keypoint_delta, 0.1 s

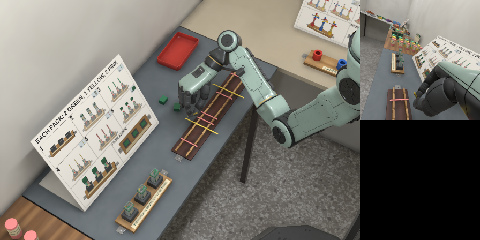R 51 1339 1103, -7 95 -29, -88 -20 -43, 0, tips 19 46 148, 22 66 149, 8 52 82, -13 50 73. Base. Camera 1449, 0 78 62, 100 -1 0

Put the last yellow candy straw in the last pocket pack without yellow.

R464496477515490473513491476t501501499i500499500m500500501r500500500 B500500500
